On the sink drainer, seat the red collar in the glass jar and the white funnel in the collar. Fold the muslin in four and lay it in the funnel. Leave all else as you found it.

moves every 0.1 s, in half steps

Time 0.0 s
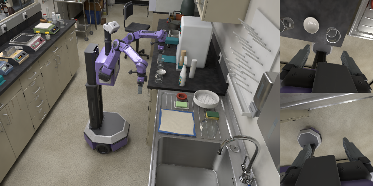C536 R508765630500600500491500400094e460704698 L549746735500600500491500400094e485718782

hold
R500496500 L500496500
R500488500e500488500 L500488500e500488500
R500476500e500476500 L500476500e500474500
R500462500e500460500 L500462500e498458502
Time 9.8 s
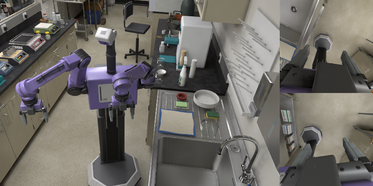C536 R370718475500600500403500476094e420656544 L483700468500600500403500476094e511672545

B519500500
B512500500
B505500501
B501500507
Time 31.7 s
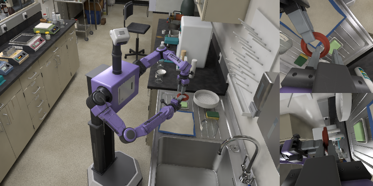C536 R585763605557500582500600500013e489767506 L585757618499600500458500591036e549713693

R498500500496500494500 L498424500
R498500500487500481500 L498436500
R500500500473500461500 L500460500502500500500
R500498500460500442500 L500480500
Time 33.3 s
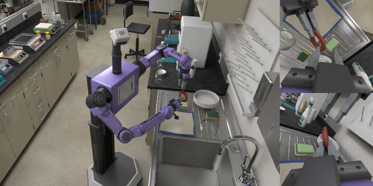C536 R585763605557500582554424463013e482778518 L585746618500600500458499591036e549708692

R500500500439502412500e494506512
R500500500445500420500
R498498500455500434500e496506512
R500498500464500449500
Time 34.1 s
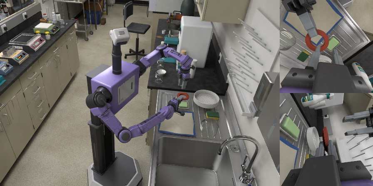C536 R585763605557500582500400500013e482779519 L585746618500600500458499591036e549708692

R500498500502500500508
hold
hold
R498500500500500500508
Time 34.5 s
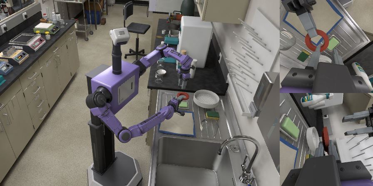C536 R585763605557500582500400500016e482779520 L585746618500600500458500591036e549708692

hold
R498500500500500500508
hold
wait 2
R500498500500500500508 L500520500
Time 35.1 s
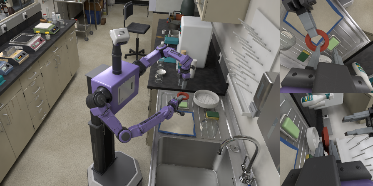C536 R585763605557500582500400500018e482779519 L585746618500600500458500591036e549708692

L502542498
L502558500
L502558500
L500552500
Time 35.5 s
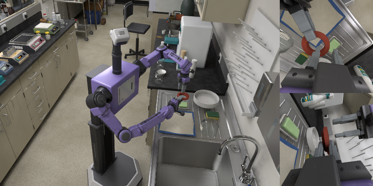C536 R585763605557500582500400500018e482779519 L585756618499600500458499591036e549711692

L500546498
L498538498
L500532500
R500500498 L500520500
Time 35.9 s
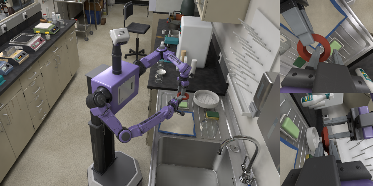C536 R585763605557500582500400500018e482779519 L585763618500600500458499591036e549713693

hold
hold
L498498500500500500464
hold
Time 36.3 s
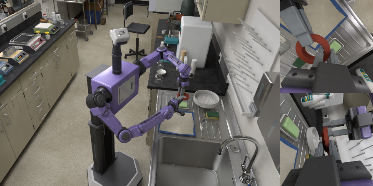C536 R585763605557500582500400500018e482779519 L585763618499600500458499591020e549714693

hold
hold
R498500502500500498508
hold
R498500500500500498508
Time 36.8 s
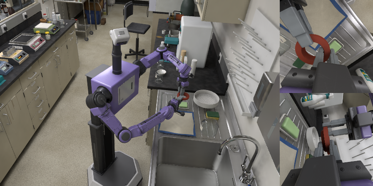C536 R585763605557500582500400499021e482779520 L585763618500600501458499591019e549714693

hold
hold
hold
R498500502500500500508
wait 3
R498498500498500500524
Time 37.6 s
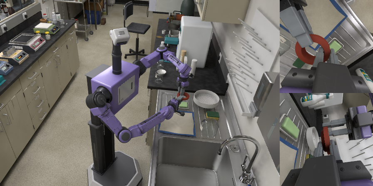C536 R585763605557500582500400499022e482779520 L585763618499600501458499591019e549714693

hold
hold
hold
R492500488
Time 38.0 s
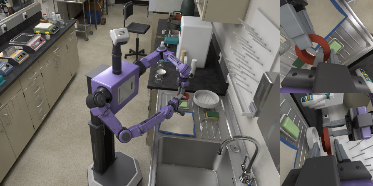C536 R585763605557500582500400500046e482779519 L585763618499600500458499591019e549714693

R477500467e475512479
R458500438502500500500
R441498414504502502500
R438496404507512514504e427514419
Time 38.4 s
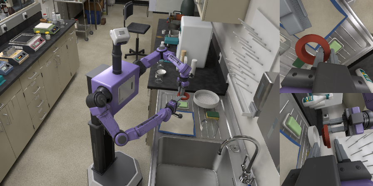C536 R579763596558500582501400499046e475781512 L585763618499600500458499591019e549714693

R447490410515526533500e422520447
R459486420522538549504e420534495 L502500498
R469482429528548559500e422546547 L510502490500492500500
R471484427529554567503e433548581 L521506481500484500500
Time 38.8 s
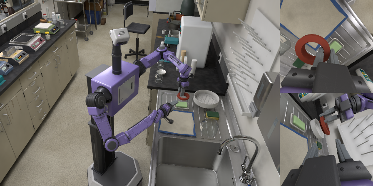C536 R570761581572508569524404486054e461787508 L585764617499600501457499590019e549713692

R473486423531560569500e452540600 L531508465500474498500
R473492419531562571503e476526593 L540512456498468498500
R471494419531562571500e508508550 L546514446498462498500
R467492423531560571503e538490501 L550514444498460500500
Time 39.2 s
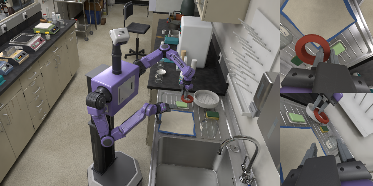C536 R565759567584532544551427455060e455792523 L592766610499600500441499581019e555705685

R465492427531560571500e563476466 L554514442500458500500
R463492427531558571503e578464455 L554514440500456500500
R459492426529558571500e586454447 L557516436500456498500
R455488428529558571503e587440435 L561516432498456498500
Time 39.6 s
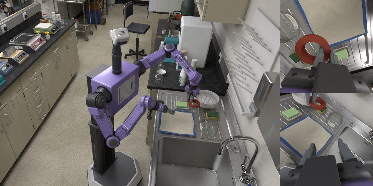C536 R558758554576561524554463424066e466787515 L602768599499600501422498562019e562698671

R455488430527556567500e580424409 L569518425498460498500
R459486434524550561500e561402378 L575520415498464498500
R466488443518540549500e539398373 L580522409500472498500
R474490457515528537500e518408393 L580522409500478498500
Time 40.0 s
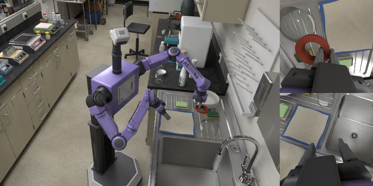C536 R550755543555582515535493407069e477772497 L615772585499600501410499543019e569697651

R483494475509516520500 L573518419498486498500
L563516432498492498500
L548510448
L533508463498498498500
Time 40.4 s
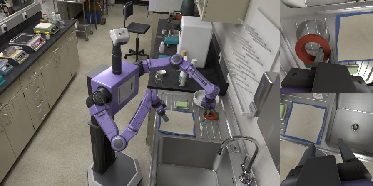C536 R548755540548586514528500404069e478765489 L626776572499600501407499537019e571703632

hold
R498500500 L506500492
hold
hold
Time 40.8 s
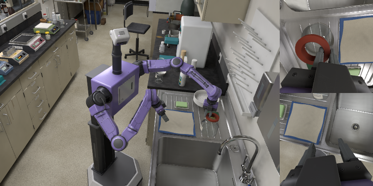C536 R548755540548586514529500404069e478765489 L629776569500600500407500536019e571705628

hold
hold
L500502500500500498500
L498508500496500490500
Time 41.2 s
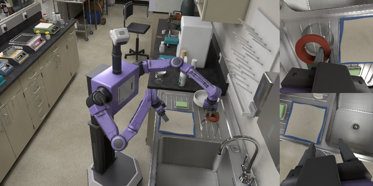C536 R548755540548586514529500404069e478765489 L629776569500600500407500536019e571705628

L498514500493500482500
L498518500491500476500
L500520502491500476500
R500500500 L500520500493500484500
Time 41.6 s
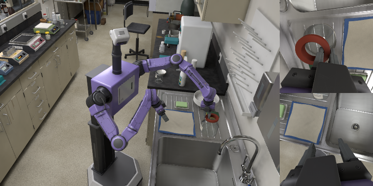C536 R548755540548586514529500404069e478765489 L629780569514599495408515536019e571702635

L498518500
L494512502
L490506504
L486500505502500502500
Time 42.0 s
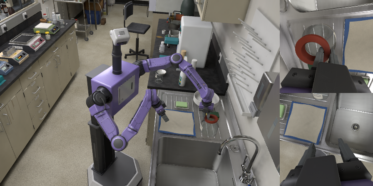C536 R548755540548586514529500404069e478765489 L627782570516599494408517536019e571701637

L486500505502500504500
L492500504504500510500
L496502502507500516500
L502504500509500522500
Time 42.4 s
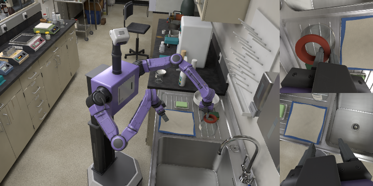C536 R548755540548586514529500404069e478765489 L626782570509600497407509536019e571702636

L502506498509500522500
L502508498505500516500
hold
hold
